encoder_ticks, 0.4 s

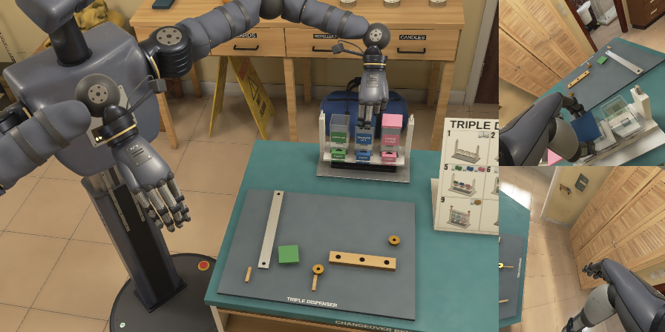R joints 112 30 -79 112 -101 98 -100, 483 -59 446, 0 0 -100, 100 0 0, 96, tips 15 -12 123, 21 106 124, 4 106 125, -13 107 122, -28 104 102. L joints 75 93 -90 71 134 -70 -85, 393 598 188, -1 -1 -100, -63 78 0, 46, tips 15 -16 125, 24 -76 125, 7 -76 125, -10 -43 56, -22 -42 51. Torso joints 833. Base. Camera 1115 -275 1123, -60 39 -70, 63 77 -12
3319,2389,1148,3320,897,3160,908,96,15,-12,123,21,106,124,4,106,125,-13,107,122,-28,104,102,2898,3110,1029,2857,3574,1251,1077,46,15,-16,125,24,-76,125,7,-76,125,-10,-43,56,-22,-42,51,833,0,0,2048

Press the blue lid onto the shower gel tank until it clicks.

3319,2383,1146,3312,896,3159,906,96,15,-12,123,21,106,124,4,106,125,-13,107,122,-28,104,102,2885,3098,1014,2840,3593,1264,1054,31,19,-53,114,22,-56,120,6,-58,119,-10,-43,56,-22,-42,51,832,0,0,2048
